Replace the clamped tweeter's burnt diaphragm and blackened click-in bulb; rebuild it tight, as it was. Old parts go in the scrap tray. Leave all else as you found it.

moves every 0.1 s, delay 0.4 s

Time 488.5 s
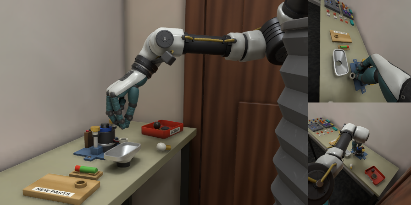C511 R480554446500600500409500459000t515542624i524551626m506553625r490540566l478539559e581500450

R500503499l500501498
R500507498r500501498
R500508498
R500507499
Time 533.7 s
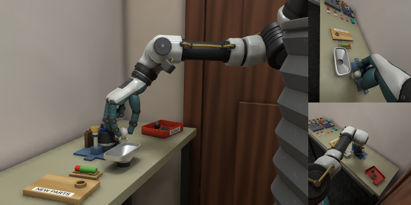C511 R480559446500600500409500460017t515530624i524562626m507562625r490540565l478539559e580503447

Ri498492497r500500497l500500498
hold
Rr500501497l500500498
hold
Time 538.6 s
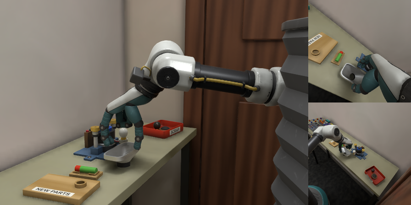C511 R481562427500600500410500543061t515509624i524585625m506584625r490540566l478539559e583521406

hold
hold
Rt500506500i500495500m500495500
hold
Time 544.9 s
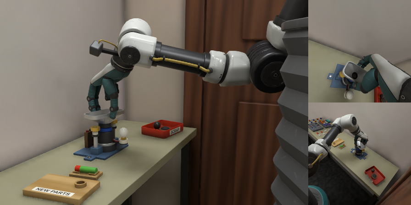C511 R467548452500600500434500575048t513516624i524578625m506579626r490543556l478542550e562515420

hold
Rt504522496
hold
hold
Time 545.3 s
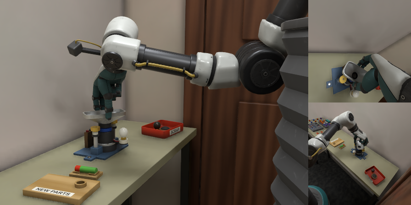C511 R467548452500600500464500593048t513516624i524578625m506579626r490543556l478542550e554514413

Rt502511499i499494500m500494499
Rt499500500i500499500m500500501
R500499498t499498500i500502500m500502500
Rt499496500i500504500m500504500
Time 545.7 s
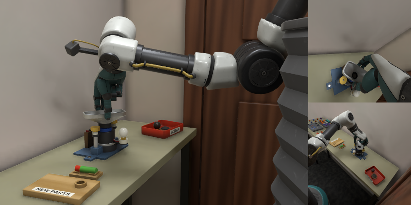C511 R467548452500600500465500594050t514515624i524579625m506580626r490543556l478542550e554514413

Rt500494500i500505500m500505499r500499502l500499501
R501498499t501495500i500505500r500498505l501498505
R501495499t501497500i500502500m500502499r500499504l500499504
R501491500t501500500r500498506l501498504
R500488499m500499500r500499505l500499504
R500486499l501499504
R501488499
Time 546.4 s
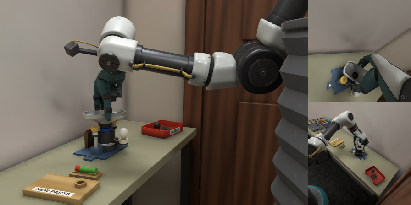C511 R467548452500600500465500594061t514509624i524585625m506585625r490542559l478540553e554514413

R501491499r500500502l501500502
R501495499l500500501
hold
hold
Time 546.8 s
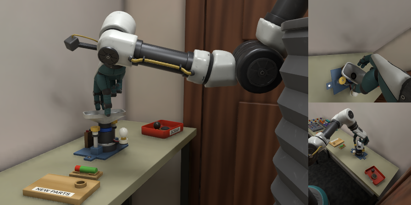C511 R467544452500600500465500594060t515510624i524585625m506584625r490541564l479539558e553514413

Rt501500500
Rt516509501i500509499m500504501r500499501
Rt542529494i501528494m500517502r500500517l500499504
Rt554553479i502545483m499544495r496526548l497508529
Rt539569461i502546475m498560479r493578547l487543544
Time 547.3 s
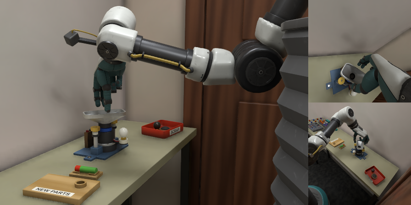C511 R467542452500600500465500594060t515510624i524585625m506584625r490541566l478539559e553514413

Rt498571453i501528482m498544481r492598517l480578524
Rt485547467m499522486r496577488l483571502
Rt489520485i500505495m499507494l493537490
Rt498501500i497493507m499496503r500510492l499510493
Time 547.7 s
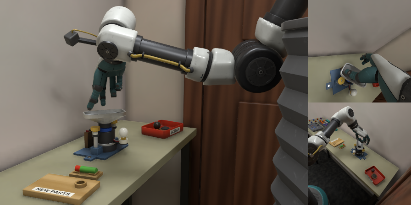C511 R467542452500600500465500594055t572557607i526627611m506626622r486563614l477546589e553514414

Rt498485510i491464523m499462518r501483511l500495503
Rt488471513i491430528m500413505r504429513l507462511
Rt476459507i495422516m502406470r507403481l516429492
Rt468457495i499441501m503436450r507423454l516433466
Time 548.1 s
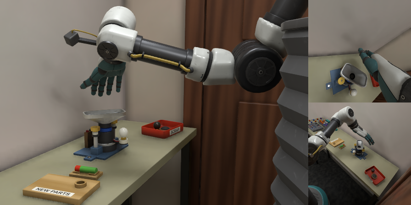C511 R467542452500600500465500594028t560601576i526640601m504648608r482640602l459614593e553514414

Rt475469493i500470496r504467452l518465456
Rt486484494r501495476l508495474
Rt495494499m500499496r500500492l500500492
Rt499498499i500499500r500500497l500500497
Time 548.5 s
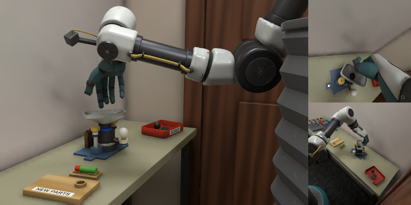C511 R467543452500600500465500594000t537563587i517559627m505547591r489545592l471545588e553514413

R500498494t498498499i500498500m500500499r500500498
R499498487
R498497476
R498498468
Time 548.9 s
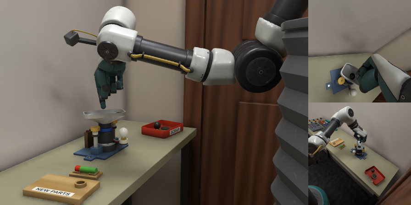C511 R467543452500600500465500594000t523546582i517549625m506543575r490540567l478539561e553514413

R498502470i500499500
R499507478i500500501
R499511489
R499512497
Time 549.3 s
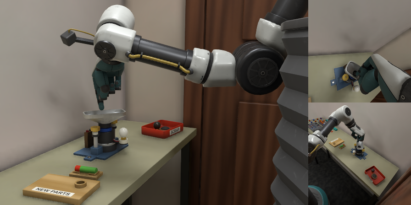C511 R466542443500600500465500594000t521544580i517548624m506544574r490540566l478539559e552515406

R493507503
R485501507
R479498515
R478498523
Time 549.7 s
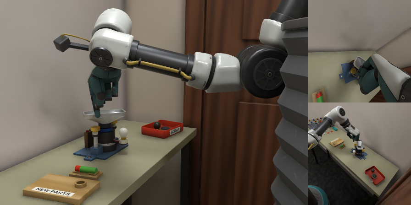C511 R466547438500600500465500594000t521544580i517547624m506544574r490540566l478539559e552515401

R485498531
R494498536
R508498536i499503501
R518498532
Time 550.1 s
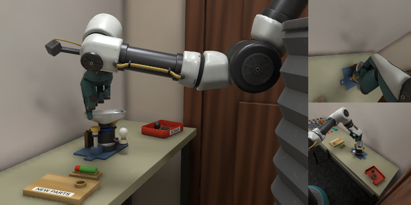C511 R458548444500600500465500594000t521544580i518546624m506544574r490540566l478539559e545512405

R528498524i499503501
R534498515
R537499503
R536499493
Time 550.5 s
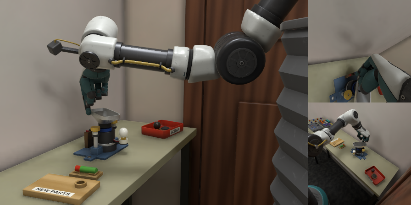C511 R459548458500600500465500594000t521544580i517548625m506544574r490540566l478539559e546510416

R532499482
R527498473i500499500
R516498466i500498499
R506499463i500497499
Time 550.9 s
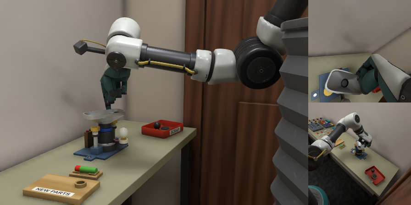C511 R473548462500600500465500594000t521544580i517550625m506544574r490540566l478539559e560514422

R493499463i500498499
R483499466i500497499
R473499474i500499500
R467500483i500501500
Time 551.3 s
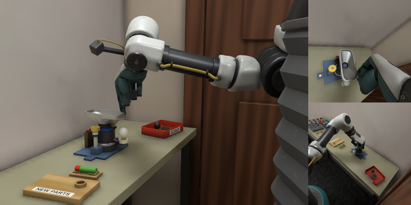C511 R481548449500600500465500594000t521544580i517550625m506544574r490540566l478539559e567518414

R464499495i500499500
R464499506i500497499
R469498518i500498500
R475498526
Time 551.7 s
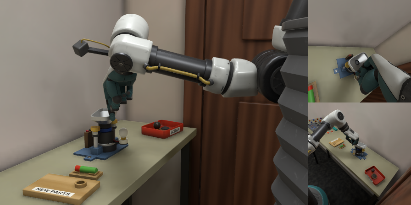C511 R471548438500600500465500594000t521544580i517548624m506544574r490540566l478539559e557517402

R486498532i500502501
R496498535i500501501
R509498534i500502501
R519498531i499503501
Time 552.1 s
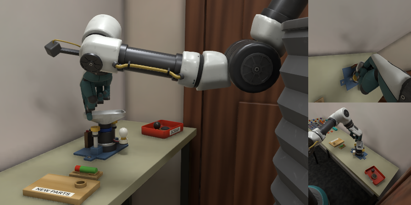C511 R458548444500600500465500594000t521544580i518544623m506544574r490540566l478539559e545512405

R529498524
R535498514i499502501
R537499502
R536499492
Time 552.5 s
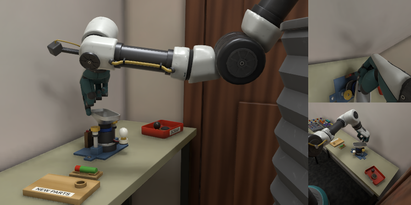C511 R459548459500600500465500594000t521544580i518547624m506544574r490540566l478539559e546510416

R532499481
R525498473
R515499465
R505499463
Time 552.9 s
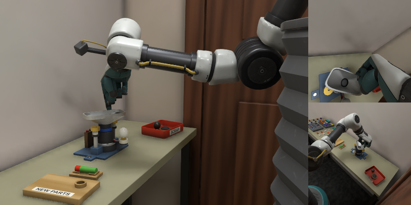C511 R473548461500600500465500594000t521544580i517548625m506544574r490540566l478539559e561514422

R497499468
R492499476
R491499484
R492499489
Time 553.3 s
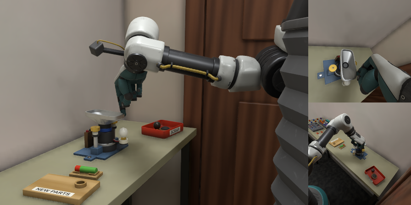C511 R481548449500600500465500594000t521544580i517548625m506544574r490540566l478539559e567518413

R495499494
R496499497500500500500
Ri500499500
hold
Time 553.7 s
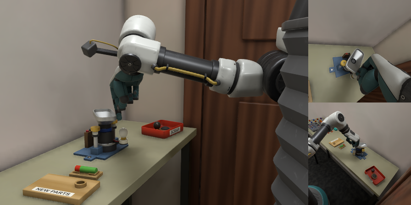C511 R478548442500600500465500594000t521544580i517549625m506544574r490540566l478539559e564519406

hold
R494499498
R490499498
R489499497
R490499497
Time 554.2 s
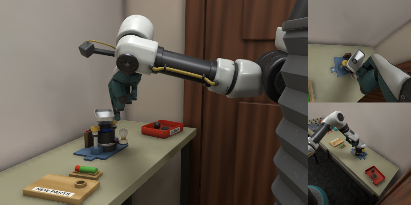C511 R478548441500600500465500594000t521544580i517548625m506544574r490540566l478539559e563519405

hold
R494498499
hold
hold
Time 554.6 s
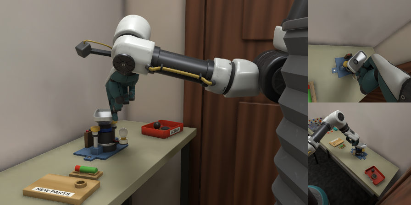C511 R476548441501600500465500594000t521544580i518546624m506544574r490540566l478539559e561518404

R500497501i499503501
R504494502
R507486503i499503501
R509478501
R514470494
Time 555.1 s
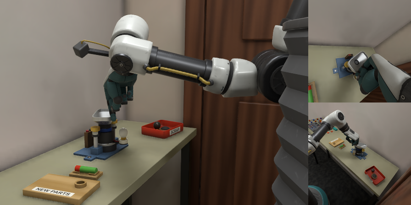C511 R475548440501600500465500594000t521544580i518546624m506544574r490540566l478539559e561518404

R518466486i500499500
R520466482
R518470483
R514477488
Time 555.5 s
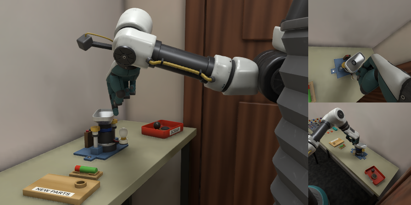C511 R478542441500600500465500594000t521544580i517549625m506544574r490540566l478539559e563519405

R508485493
R504493496
hold
hold
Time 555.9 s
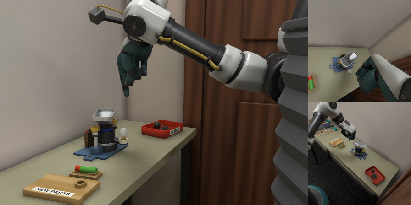C511 R486529435500600500465500594000t521544580i517548625m506544574r490540566l478539559e564519400

hold
Rt500500502i500503501
Rt499498518i499517504m499501511r500499505l500499501
Rt497481538i500537504m498510532r499501524l501497515
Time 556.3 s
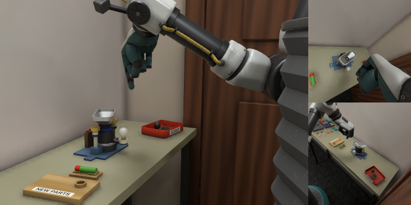C511 R487527434500600500465500594000t521544580i517548625m506544574r490540566l478539559e564519399

Rt495458541i502546500m498538547r498527550l499510539
Rt495448525i504541496m498559538r498554551l494544547
Ri504526495m500545520r498564530l493566528
Rt499480499m500527503r499539507l496552507
Rt500492499m500512500r500519498l499527493
Rm500508499r500508498l500510495
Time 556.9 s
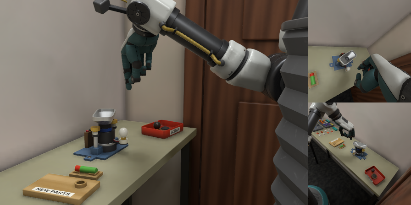C511 R487527434500600500465500594041t517519622i518587629m504563616r489549605l477539587e564519399

Rr500506499
hold
hold
hold
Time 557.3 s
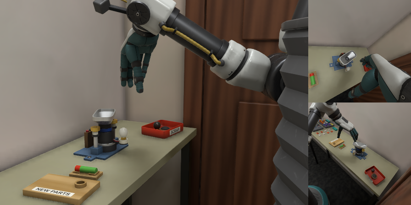C511 R487527434500600500465500594096t515488623i521606624m504604626r487602622l472600604e564519399

hold
hold
hold
hold
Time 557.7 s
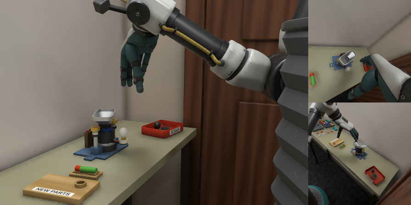C511 R487527434500600500465500594096t516488623i521606624m504606625r487607621l471605602e564519399

hold
hold
hold
hold
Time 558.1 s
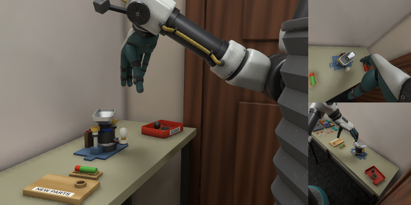C511 R487527434500600500465500594096t516488623i521606624m504606625r487607621l471605602e564519399

done
